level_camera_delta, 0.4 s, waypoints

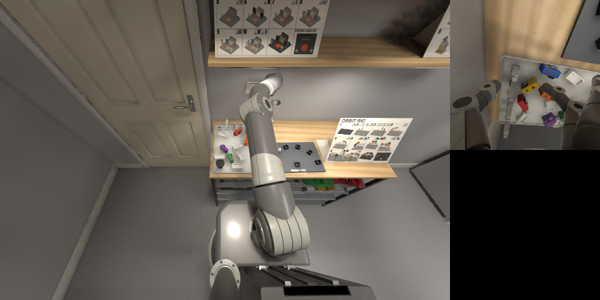R 242 770 757, -11 99 -8, 15 -6 -99, 82, tips 0 -61 176, 30 125 157, 0 45 178, -30 125 157. Base. Camera 896, 0 84 55, 100 0 0

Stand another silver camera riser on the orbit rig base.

R489515522501516501471t500515500i500500500m500485500r500500500 B500500500
